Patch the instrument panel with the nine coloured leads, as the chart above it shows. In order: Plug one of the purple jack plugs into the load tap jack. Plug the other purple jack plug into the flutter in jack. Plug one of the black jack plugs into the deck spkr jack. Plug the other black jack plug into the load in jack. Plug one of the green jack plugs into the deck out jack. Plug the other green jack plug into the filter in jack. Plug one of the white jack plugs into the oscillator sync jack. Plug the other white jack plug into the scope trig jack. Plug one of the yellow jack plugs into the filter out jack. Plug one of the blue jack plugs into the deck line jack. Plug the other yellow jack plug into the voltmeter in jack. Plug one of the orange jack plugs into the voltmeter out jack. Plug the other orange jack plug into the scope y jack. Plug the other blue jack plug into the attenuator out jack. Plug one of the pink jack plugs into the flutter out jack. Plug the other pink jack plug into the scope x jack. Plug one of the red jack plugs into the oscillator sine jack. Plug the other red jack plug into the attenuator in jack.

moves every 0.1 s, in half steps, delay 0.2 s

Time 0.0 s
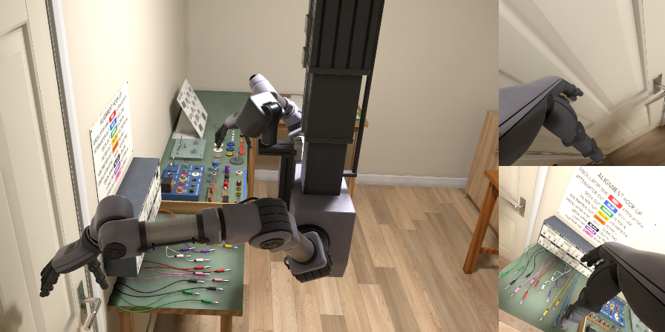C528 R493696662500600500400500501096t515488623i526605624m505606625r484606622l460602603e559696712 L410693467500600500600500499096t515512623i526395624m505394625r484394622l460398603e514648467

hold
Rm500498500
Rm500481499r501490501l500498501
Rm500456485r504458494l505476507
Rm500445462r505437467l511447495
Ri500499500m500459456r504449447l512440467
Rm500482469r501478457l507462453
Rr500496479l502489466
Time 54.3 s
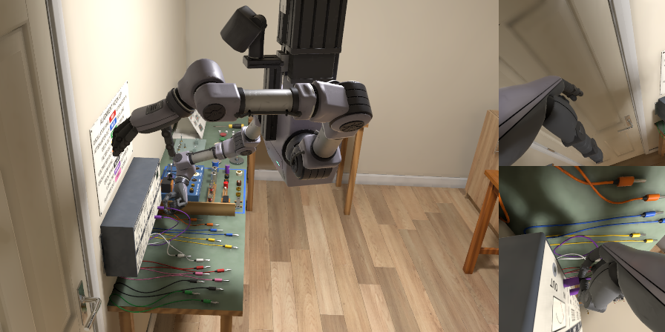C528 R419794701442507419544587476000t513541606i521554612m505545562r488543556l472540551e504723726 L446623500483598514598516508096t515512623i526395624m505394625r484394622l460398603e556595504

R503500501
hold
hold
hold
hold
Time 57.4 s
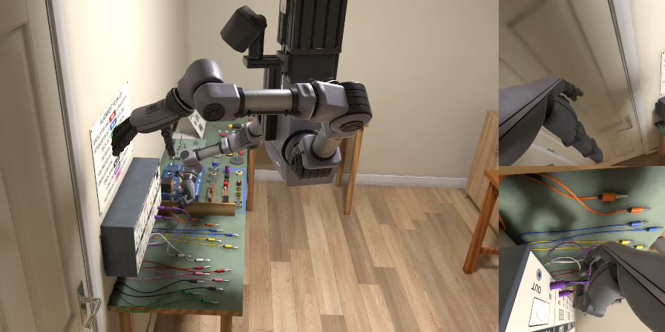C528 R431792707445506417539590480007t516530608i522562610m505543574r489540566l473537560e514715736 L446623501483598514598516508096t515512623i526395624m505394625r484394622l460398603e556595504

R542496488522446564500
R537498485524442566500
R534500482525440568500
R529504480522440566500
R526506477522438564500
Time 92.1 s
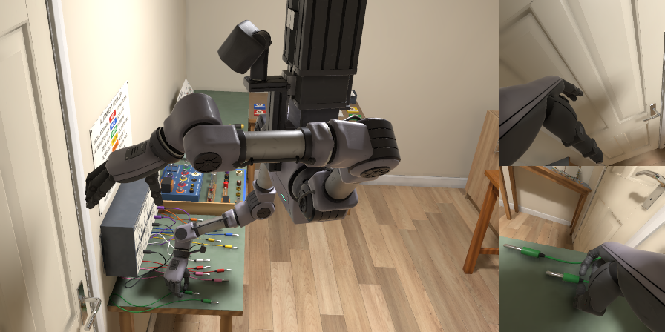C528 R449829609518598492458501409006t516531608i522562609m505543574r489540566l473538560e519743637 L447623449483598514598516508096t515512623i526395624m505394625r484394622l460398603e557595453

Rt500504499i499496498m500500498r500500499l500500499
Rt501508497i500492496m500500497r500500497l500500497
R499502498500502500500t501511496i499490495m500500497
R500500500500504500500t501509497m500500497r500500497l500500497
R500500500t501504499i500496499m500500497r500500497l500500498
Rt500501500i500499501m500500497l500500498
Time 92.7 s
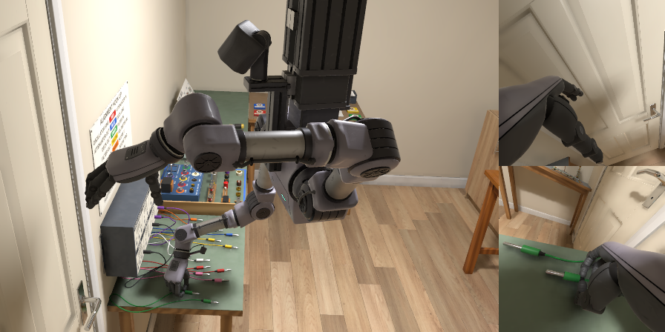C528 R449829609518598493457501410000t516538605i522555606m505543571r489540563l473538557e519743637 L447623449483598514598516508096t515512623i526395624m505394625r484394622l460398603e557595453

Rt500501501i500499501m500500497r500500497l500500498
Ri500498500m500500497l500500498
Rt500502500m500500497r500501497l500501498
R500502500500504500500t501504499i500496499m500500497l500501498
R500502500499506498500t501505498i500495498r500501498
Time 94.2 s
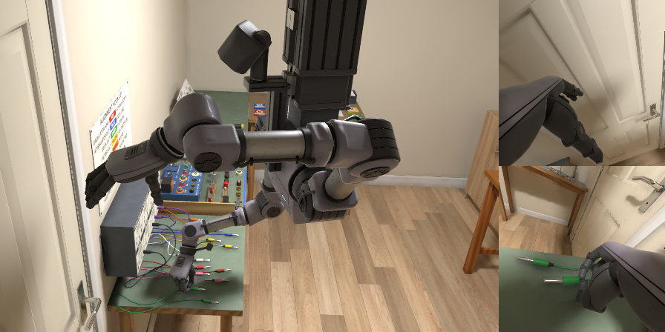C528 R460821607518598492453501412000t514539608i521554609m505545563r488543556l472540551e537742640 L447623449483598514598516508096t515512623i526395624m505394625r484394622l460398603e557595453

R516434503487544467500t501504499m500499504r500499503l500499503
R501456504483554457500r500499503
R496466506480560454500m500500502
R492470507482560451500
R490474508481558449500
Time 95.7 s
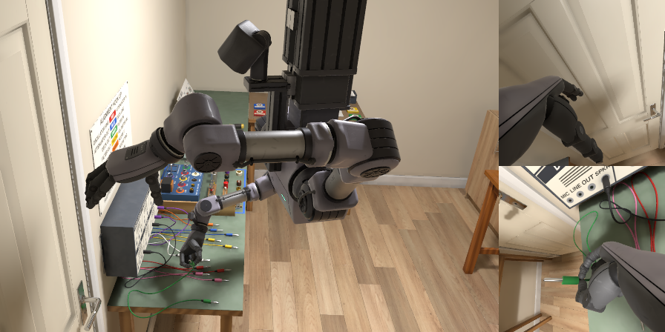C528 R459793606527528408435576504000t515539608i521554609m505544569r489541561l473538556e539731665 L447623449483598514598516508096t515512623i526395624m505394625r484394622l460398603e557595453

R475498502479550444500
R473498503479550444500
R473500501481550443500
R473502503481548443500
R471502501479548444500
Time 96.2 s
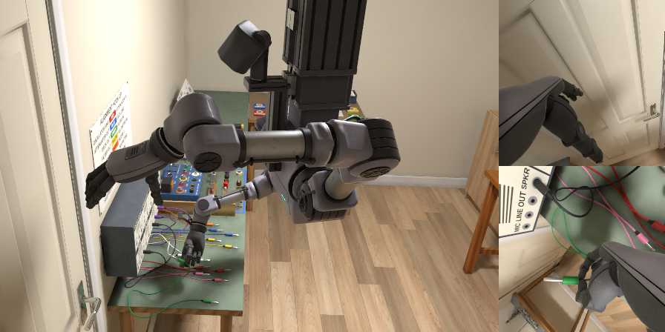C528 R451791607489505401485599507000t515539608i521554609m505544569r489541562l473538556e537731665 L447623449483598514598516508096t515512623i526395624m505394625r484394622l460398603e557595453

R466502501478548442500
R462504500479546444500
R456508502483538451500
R448510503487530460500
R444512502493516479500
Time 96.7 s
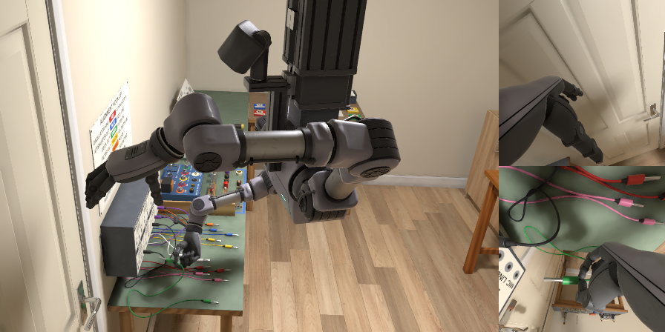C528 R441792608450504414534593484000t515539608i521554609m505544569r489541562l473538556e531733663 L447623449483598514598516508096t515512623i526395624m505394625r484394622l460398603e557595453

R449514500
R473508501
R492502501500500500500r500500499
Rm500500499l500501499
Rm500500498r500500498l500501498
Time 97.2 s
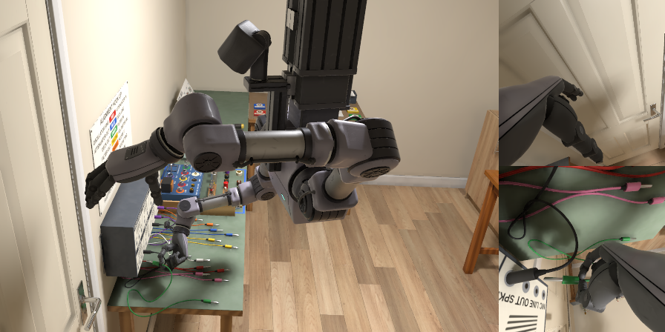C528 R429795608442507419544586476000t515539608i521554609m505544569r489541562l473538556e523736658 L447623449483598514598516508096t515512623i526395624m505394625r484394622l460398603e557595453

Rr500501498
hold
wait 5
R490500501508506512500
R481500500516510522500
R480500498515508518500m500501499
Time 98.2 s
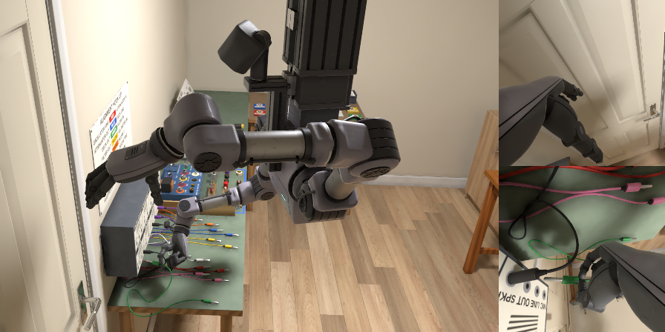C528 R429795608442507419544587476000t515539608i521554609m505544567r488542559l473539554e524736658 L447623449483598514598516508096t515512623i526395624m505394625r484394622l460398603e557595453

R483500499
R484500501
R488500502
R490500501
R492500503
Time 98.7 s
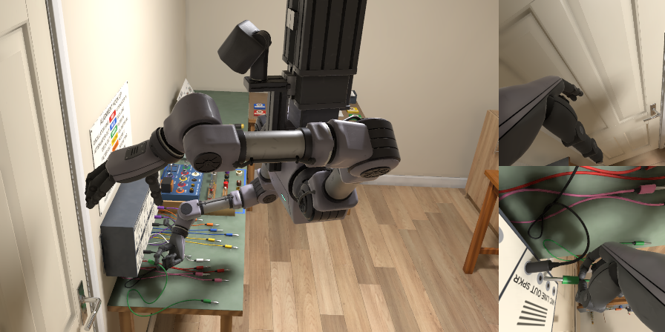C528 R425795608437507422533592482000t515539608i521554609m505545566r488542559l473539554e524738655 L447623449483598514598516508096t515512623i526395624m505394625r484394622l460398603e557595453

R498500511500498500500
R503498522499496498500
R502496531496494495500
R496496531496492493500
R490496527496492493500i500496498
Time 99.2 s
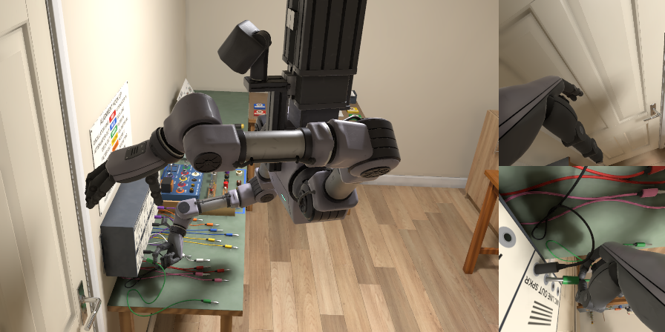C528 R424795611439507421535592482000t515539608i521554609m505545566r488542559l473539554e522736659 L447623449483598514598516508096t515512623i526395624m505394625r484394622l460398603e557595453

R486496522496494493500t502504498m500499501
R489498512t502505497i499495498
R489496506
Rt503506497i500494498
Rt503507496i500493497
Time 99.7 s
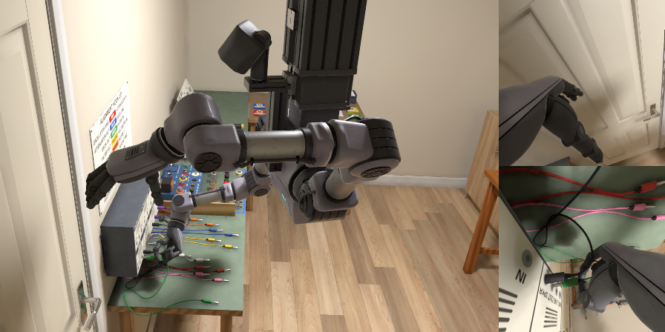C528 R423795617443508418541589480000t514539608i522554609m505544567r488542559l473539554e517734662 L447623449483598514598516508096t515512623i526395624m505394625r484394622l460398603e557595453

Rm500501499
R494498500t503508496i499492496r500500499l500500499
Rt503509495
Rt503510495i499491495m500500499l500501499
R492498501
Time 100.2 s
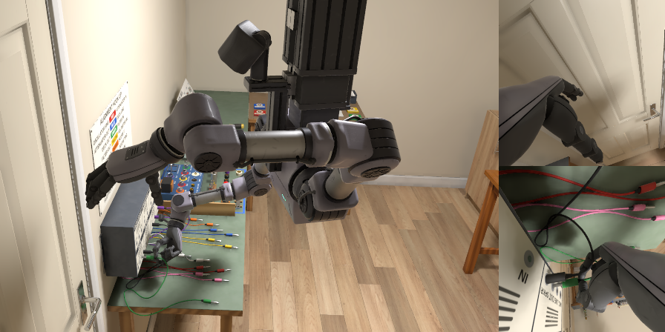C528 R423795617443508418541589480000t514539609i521554609m505545566r488542558l473539553e517734662 L447623449483598514598516508096t515512623i526395624m505394625r484394622l460398603e557595453

R487496498t503511494i499490494m500500498r500501499l500501499
R480492498499500503500
R472490497499500504500
R469488496
R463486496499500504500t504511494i499489494m500501499r500500499l500500499
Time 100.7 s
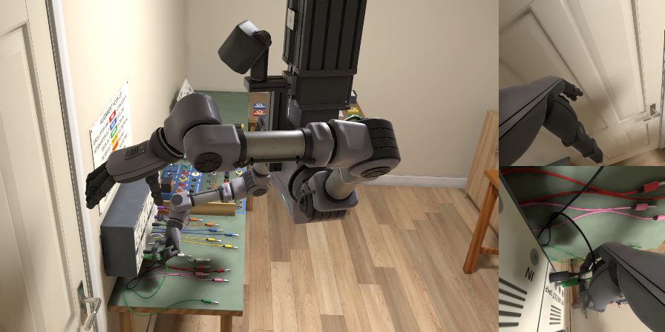C528 R421794617443507418540589480000t513540608i521554609m505545564r488543557l472540552e515734661 L447623449483598514598516508096t515512623i526395624m505394625r484394622l460398603e557595453

R461484496500500506500
R462482494
R460482494502500506500
R460482494
R463482496
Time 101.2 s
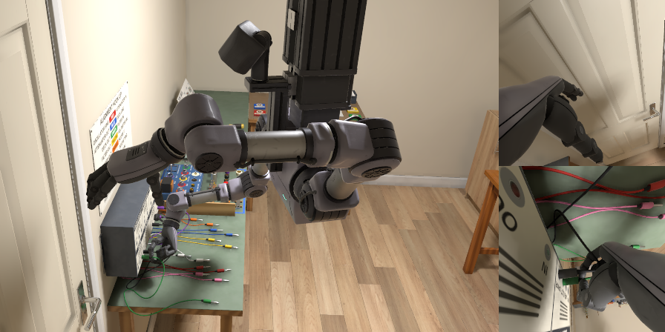C528 R419793616443507418540589480000t514542608i522556608m505545563r488543556l472540551e512734660 L447623449484598514599515508096t515512623i526395624m505394625r484394622l460398603e557595453

R474490498499500504500
R485498501499500503500
R497502503500500500500
R503504503
R503504503
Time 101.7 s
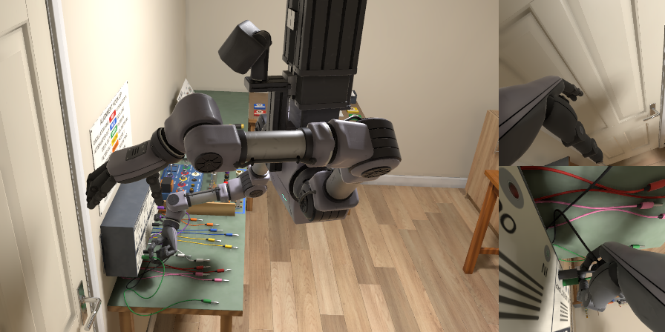C528 R419794616443507418540589479000t514541608i522554609m505545563r488543556l472540551e512734660 L447623449483598514598516508096t515512623i526395624m505394625r484394622l460398603e557595453

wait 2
Rt504512493i499489493r500500499
R503500501t503510494i499491494m500499501r500500501l500500501
R505500503t503502497i500498497m500499505r500498504l500499504
R508500504t502494500i501506500m500499508r500500507l501498506
R510500509t502492500i501508500m500501507r500498508l500499505
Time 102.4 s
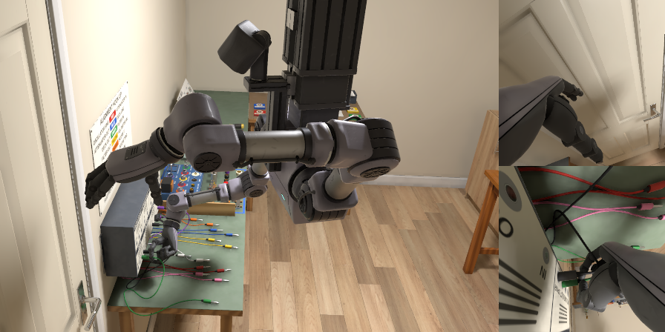C528 R419794617443507418540589480000t514539608i521553609m505545565r488542557l472540552e513734660 L447623449483598514598516508096t515512623i526395624m505394625r484394622l460398603e557595453

R511500521t501492500i501509501m500500506l500499505
R516496528t500495500i500504501m500499504r500498503
R540488525501498502500t500499500
R565482518503492509500r500500501
R573484509511478526500
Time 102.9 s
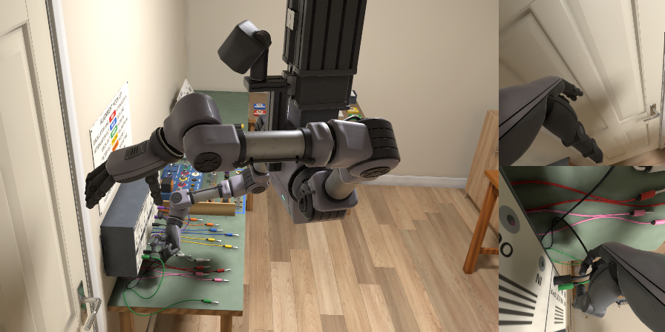C528 R424793622443507418540590480007t515531608i522562610m505544574r489540566l473538559e517731666 L447623449483598514598516508096t515512623i526395624m505394625r484394622l460398603e557595453

R562488502517462545500
R551492495521452556500
R547496495522446560500
R542500492523444562500
R539502489524442564500
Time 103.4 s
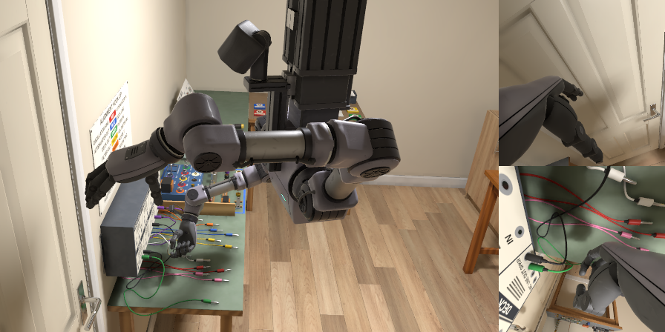C528 R441790622472504404505600503006t515531608i522562610m505543574r489540566l473538559e528725675 L447623449483598514598516508096t515512623i526395624m505394625r484394622l460398603e557595453

R537504485523442562500
R535506486522440560500
R531506485522440560500
R530506482520440561500
R529508480519440557500
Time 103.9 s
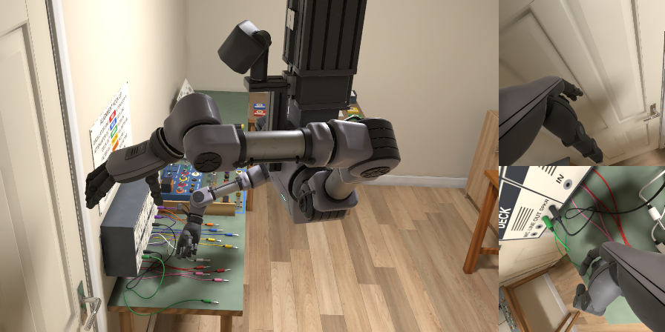C528 R452792619519523405445583509006t516531608i522562610m505543574r489540566l473538559e532726674 L447623449483598514598516508096t515512623i526395624m505394625r484394622l460398603e557595453

R529510480522438558500
R527514478522436558500
R524516477519438557500
R521518476518436555500
R523520475518436555500
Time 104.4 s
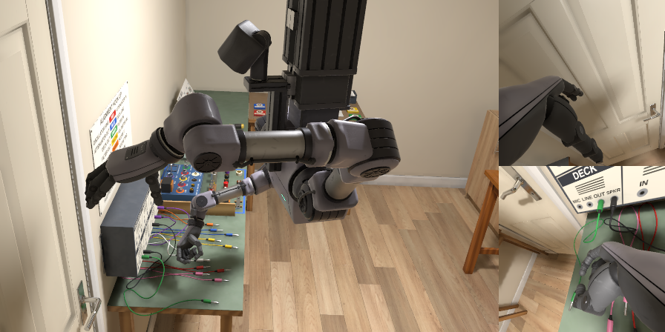C528 R461797614546557432413545479006t516531608i522562610m505543574r489540566l473538559e535730668 L447623449483598514598516508096t515512623i526395624m505394625r484394622l460398603e557595453

R522522471518434555500
R520528472518434555500
R516532471518432553500
R516536471519432551500
R514540472516438547500
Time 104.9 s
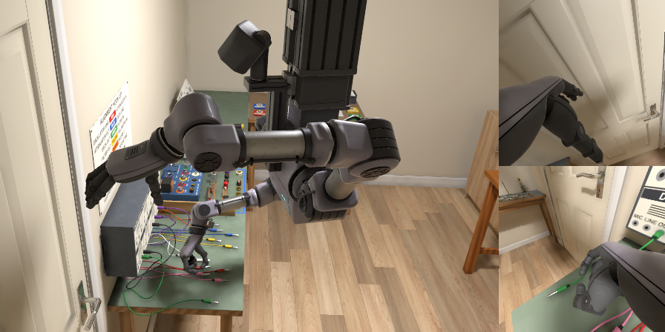C528 R466804609539587471426510433006t516531608i522562610m505543574r489540566l473538559e540737654 L447623449483598514598516508096t515512623i526395624m505394625r484394622l460398603e557595453

R510546473513446540500
R503552478508466525500
R499552479504482513500
R499532490
R499510496501498502500
